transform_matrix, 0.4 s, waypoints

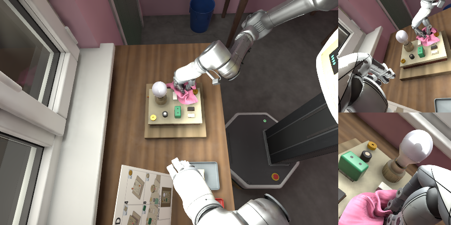R 535 -136 86, 1 0 -100, 100 9 0, 0, tips 16 38 135, 25 52 135, 6 54 136, -11 52 131. L 532 268 286, 0 0 -100, -50 87 0, 104, tips 9 10 133, 25 -112 135, 6 -113 135, -11 -113 131. Base. Camera 578 290 871, 2 -37 -93, -100 0 -3
right matrix: -0.092 0.996 0.005 0.535 0.996 0.092 -0.003 -0.136 -0.004 0.005 -1.000 0.086; gripper: 0.000; thumb: 0.016 0.038 0.135; index: 0.025 0.052 0.135; middle: 0.006 0.054 0.136; ring: -0.011 0.052 0.131
left matrix: -0.867 -0.498 0.003 0.532 -0.498 0.867 0.000 0.268 -0.002 -0.001 -1.000 0.286; gripper: 0.104; thumb: 0.009 0.010 0.133; index: 0.025 -0.112 0.135; middle: 0.006 -0.113 0.135; ring: -0.011 -0.113 0.131
base: 0.000 0.000 0.000

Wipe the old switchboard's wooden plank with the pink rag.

right matrix: -0.091 0.996 0.002 0.527 0.996 0.091 -0.005 -0.117 -0.005 0.002 -1.000 0.083; thumb: 0.022 0.082 0.111; index: 0.018 0.029 0.123; middle: 0.005 0.039 0.128
left matrix: -0.867 -0.499 0.003 0.532 -0.499 0.867 0.000 0.269 -0.003 -0.001 -1.000 0.286
